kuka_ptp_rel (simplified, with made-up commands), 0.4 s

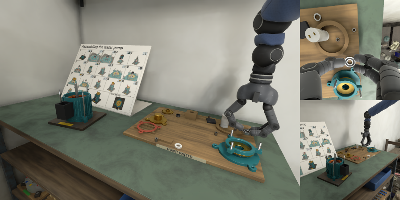R joints 89 66 -124 77 -56 7 -143, 686 -741 47, -1 0 -100, -40 -92 1, 21, tips 0 -24 158, 15 18 160, -15 20 160. Torso joints 887. Base. Camera 141 -498 303, 93 20 -30, 22 -97 4

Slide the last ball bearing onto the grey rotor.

PTP_REL {A1 3.73, A2 1.42, A3 2.61, A4 10.06, A5 -5.45, A6 -4.62, A7 7.23}
GRIP(5.5)
